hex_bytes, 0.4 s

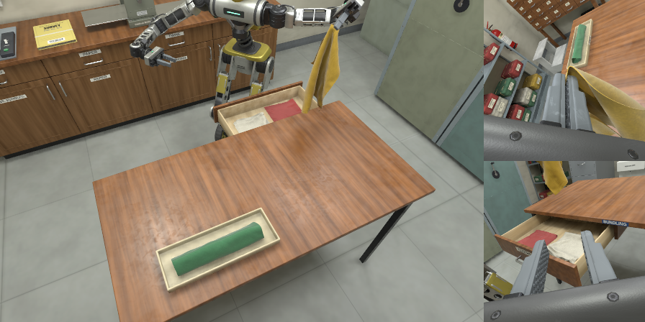R -352 844 1371, 91 9 -40, -40 0 -92, 37. L 359 542 1126, -55 32 -77, -33 77 55, 2. Base. Camera 1845, 0 76 65, 100 -1 0

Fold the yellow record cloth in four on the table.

801806813800800800A959298149C77858A0847FFF81C8018E3
